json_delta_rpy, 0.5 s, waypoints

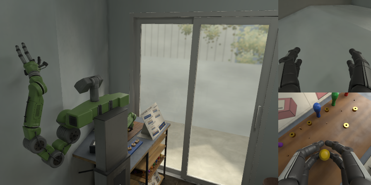R 262 -732 43, 45 -34 -83, -60 -80 0, 1, tips 18 -8 146, 18 9 146, -18 14 148, -18 -14 148. L 262 284 950, 66 -31 68, 26 -76 -60, 126, tips 18 74 147, 18 -74 147, -18 -74 147, -18 74 147. Base. Camera -952 1047 1099, 50 -82 -28, -85 -52 2

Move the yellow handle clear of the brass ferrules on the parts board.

{"right": {"position": {"x": 0.0, "y": 0.4, "z": -0.3}, "grip": 0.05, "thumb": {"thumb_x": 0.0, "thumb_y": -3.0, "thumb_z": -1.0}, "index": {"index_x": 0.0, "index_y": 3.0, "index_z": 0.0}, "middle": {"middle_x": 0.0, "middle_y": 2.1, "middle_z": 0.0}, "ring": {"ring_x": 0.0, "ring_y": -1.9, "ring_z": 0.0}}, "left": {"position": {"x": -0.1, "y": 0.3, "z": -0.1}, "index": {"index_x": 0.0, "index_y": -0.1, "index_z": -0.1}, "middle": {"middle_x": 0.0, "middle_y": -0.1, "middle_z": -0.1}, "ring": {"ring_x": 0.0, "ring_y": 0.1, "ring_z": -0.1}}}
